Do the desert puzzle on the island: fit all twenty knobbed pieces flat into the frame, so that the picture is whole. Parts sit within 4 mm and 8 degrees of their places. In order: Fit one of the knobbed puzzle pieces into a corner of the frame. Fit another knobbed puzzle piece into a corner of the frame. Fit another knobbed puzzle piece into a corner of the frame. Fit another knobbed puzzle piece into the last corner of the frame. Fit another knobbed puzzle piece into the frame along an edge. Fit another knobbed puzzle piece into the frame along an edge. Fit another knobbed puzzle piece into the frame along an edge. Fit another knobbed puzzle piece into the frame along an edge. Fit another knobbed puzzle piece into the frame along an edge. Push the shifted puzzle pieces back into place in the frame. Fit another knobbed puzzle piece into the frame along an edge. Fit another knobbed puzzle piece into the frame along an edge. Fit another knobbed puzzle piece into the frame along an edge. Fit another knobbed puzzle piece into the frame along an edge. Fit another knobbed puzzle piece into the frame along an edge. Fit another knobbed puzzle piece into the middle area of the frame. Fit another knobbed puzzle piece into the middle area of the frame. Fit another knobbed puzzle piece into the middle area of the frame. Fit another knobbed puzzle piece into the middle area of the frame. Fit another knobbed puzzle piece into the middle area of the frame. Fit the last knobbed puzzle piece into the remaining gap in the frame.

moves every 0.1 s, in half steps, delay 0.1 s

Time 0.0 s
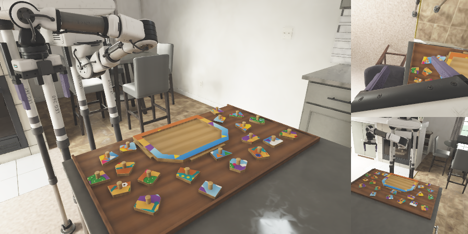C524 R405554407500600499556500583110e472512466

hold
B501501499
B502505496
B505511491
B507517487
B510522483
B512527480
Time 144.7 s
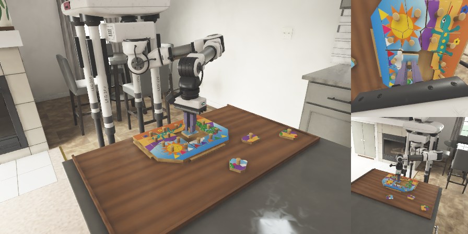C524 R512597437501600500424501565012e544531521

R498506499
R500500500
hold
hold
hold
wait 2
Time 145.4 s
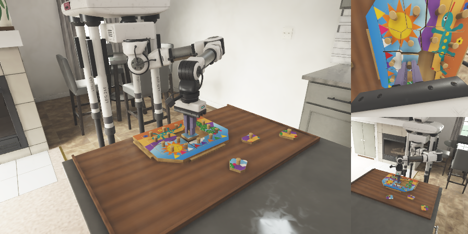C524 R512599437501600500424501565012e544532521

R501502498500498500500
R501506498
R500510500
R500512500
R502512501
R501510498
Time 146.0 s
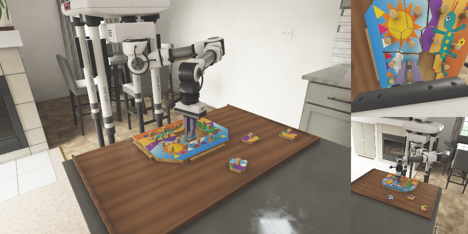C524 R512601437501600500423501564012e545533520

R501508498
hold
hold
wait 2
R500500500498498499516
hold
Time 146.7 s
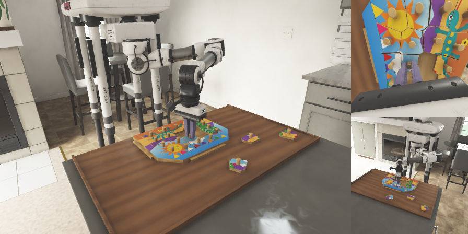C524 R512602437501600500423501564012e545534520

R503500499500500500500
hold
hold
hold
R497490501
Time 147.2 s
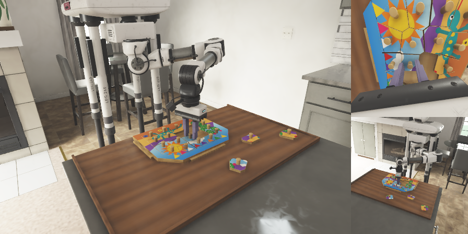C524 R512602437501600500423501564028e545534520

R499470502
R510458489500492500500
R527462469500480500500
R545474445500466500500
R565486424500452500500
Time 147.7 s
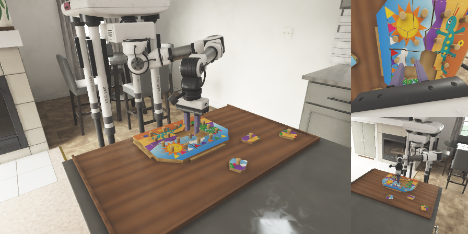C524 R515595434501600500419501558028e544530519

R575494413500444500500
R576498409500442500500
R576500409499440497500
R575504411499440497500
R568508419498448499500
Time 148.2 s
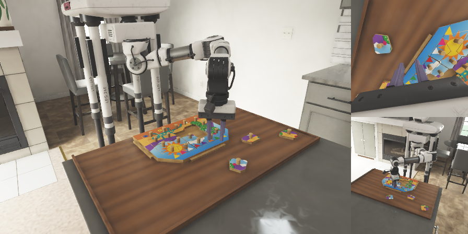C524 R534593412501600500401501513028e541530501

R558514433498458499500
R541518452499470497500
R523522474499482497500
R509520490
R503512499500498500500
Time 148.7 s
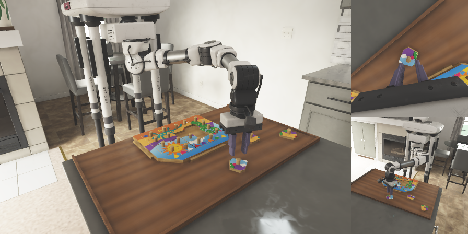C524 R547596396502600500402502478028e536534486

R500502500
hold
hold
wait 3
R500512500
R500526500
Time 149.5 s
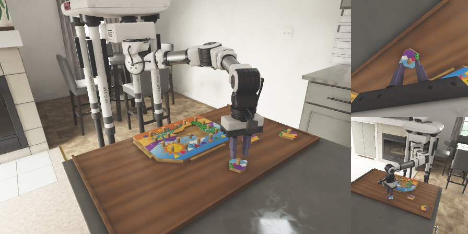C524 R547598396502600500403502477028e536535486

R500530500
R501526498500500500479
R500516500
hold
hold
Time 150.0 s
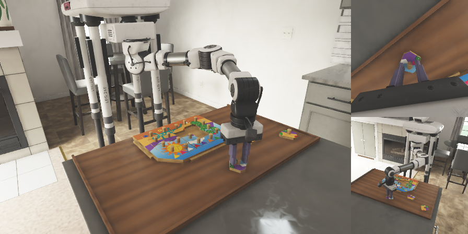C524 R547604396502600500403502477028e536538486

hold
hold
R500496500
R500480500
R499462502500502500500
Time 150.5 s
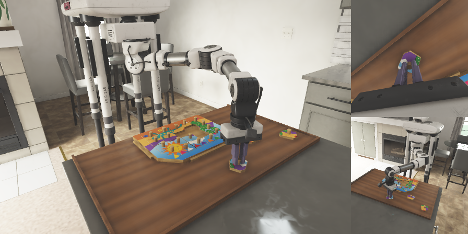C524 R547604396502600500403502477012e536537486

R494448513500516500500
R487444527500532500500
R478458543500554500500
R471478558499570502500
R468492565501578503500
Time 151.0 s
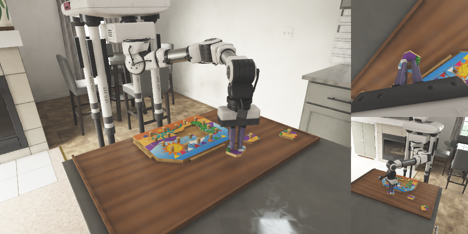C524 R544592401502600500400502500012e538531492

R468498565502580501500
R466500565500580500500
R466500567499580502500
R466500567501580503500
R466502565502580501500
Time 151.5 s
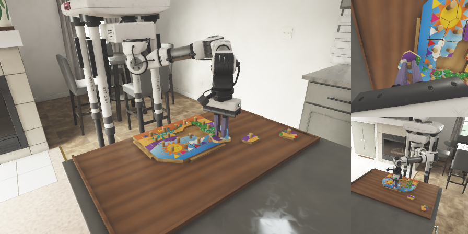C524 R535591419501600499426502567012e543530510

R466502565502580501500
R466500565500580500500
R468502565500578500500
R469506563500576500500
R474520553502566501500
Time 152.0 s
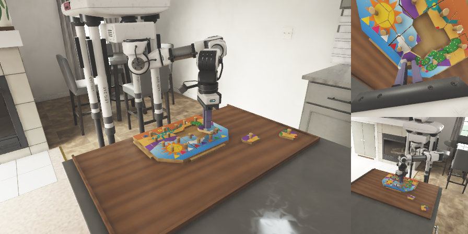C524 R526591436501600499491501600012e544532525

R481532540502550501500
R489534522502528501500
R496528507500510500500
R500516500
R500506500
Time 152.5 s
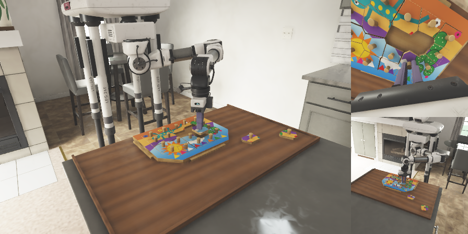C524 R522598445501600500529500596012e545536533

hold
R500500500
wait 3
R500502500
R501504498
R501506498
R500510500
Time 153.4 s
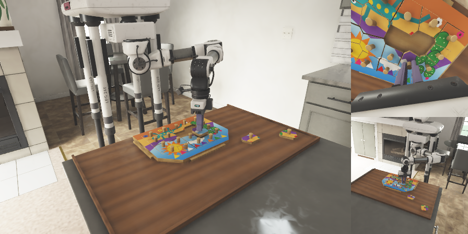C524 R522599445501600500528500596012e545537533

R500512500
R503510499
R503510499
R501508498
R501506498
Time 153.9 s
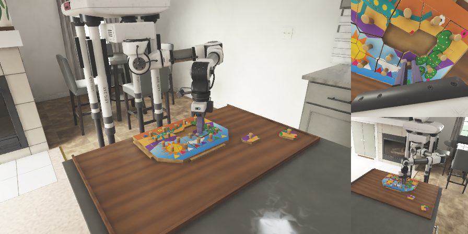C524 R522602445501600500528500596012e545538532

Re501510498
hold
hold
hold
R500500500500500500517
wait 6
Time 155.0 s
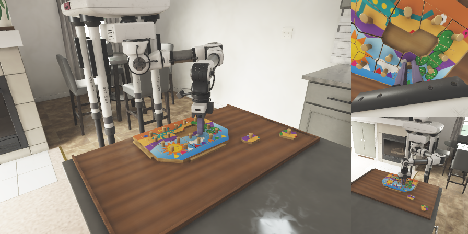C524 R522603445501600500528500596012e545540532

hold
hold
hold
R500490500
R500470500
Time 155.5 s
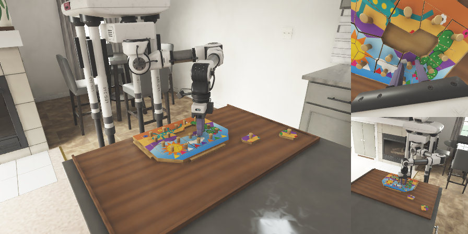C524 R522603445501600500528500596029e545540532

R515458499500492500500
R544458500500480500500
R578472498500466500500
R606486497500456500500
R621496495500448500500
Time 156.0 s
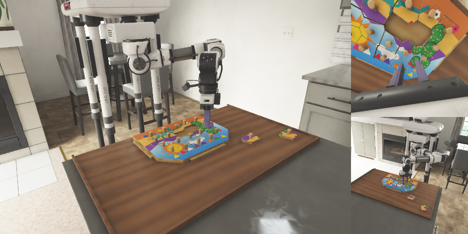C524 R531594444501600500515500599029e544535534

R626498495501446498500
R626500495501446498500
R626500495501446498500
R625502497498446499500
R626502495498446499500
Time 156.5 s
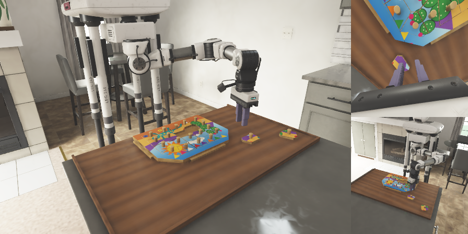C524 R564593443501600501467500594029e545535532

R626502495501444498500
R625504492501446498500
R616508494499450497500
R598514496499458497500
R568520497501470498500
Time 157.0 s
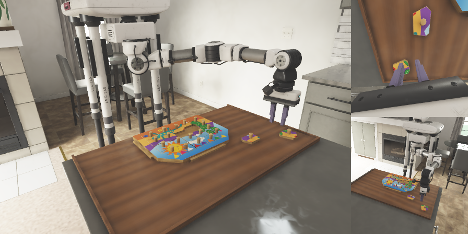C524 R597593442501600500426501567029e545537517

R537524495501484498500
R516520497
R504510499
hold
hold
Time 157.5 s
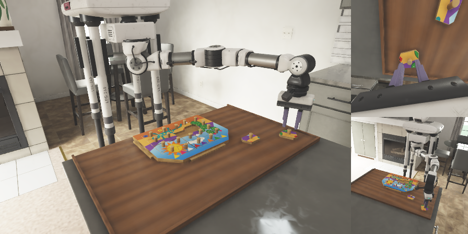C524 R607598442502600500417501556029e544540508

hold
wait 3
R500512500
R500524500
R500528500
R500524500500498500478
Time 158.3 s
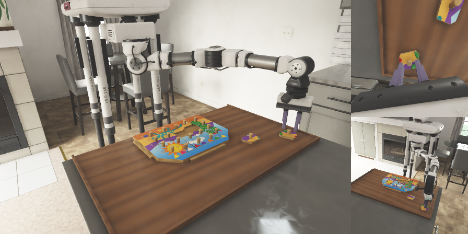C524 R607600442502600500417502556029e544541508

R500514500
hold
hold
hold
hold
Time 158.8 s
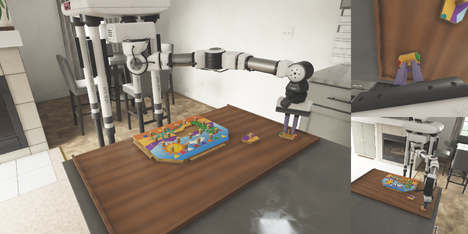C524 R607603442502600500417502555013e544543508

R500496500
R500480500
R498462499500502500500
R478446503499514502500
R453444510499528502500
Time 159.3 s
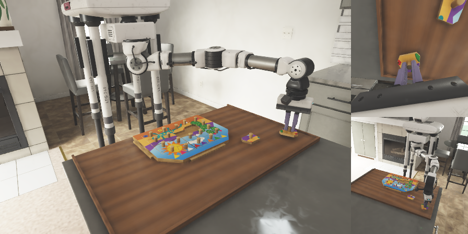C524 R607599442502600500417502556012e544541508

R421458516500548500500
R393478520499564502500
R379492522499570502500
R376498520499572502500
R376500520501572503500
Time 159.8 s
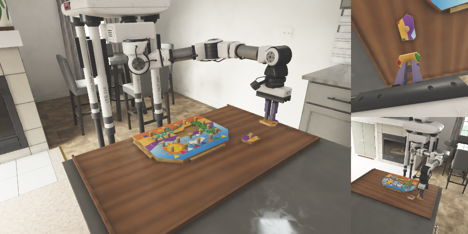C524 R585591446502600500450501587012e545535528

R377500521501574503500
R377500521499574502500
R376502520499572502500
R376502519500572500500e496508524
R378502519502574501500e499514516
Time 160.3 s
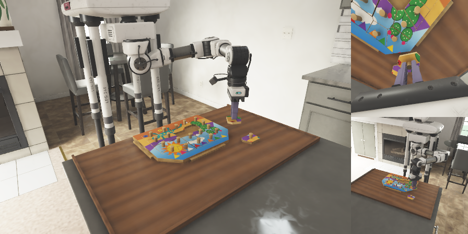C524 R552591451501600499514501599012e543534542

R377502521501574503500e499510510
R379506522501570503500
R398518517500560500500
R420530512500548500500
R454536506499528502500
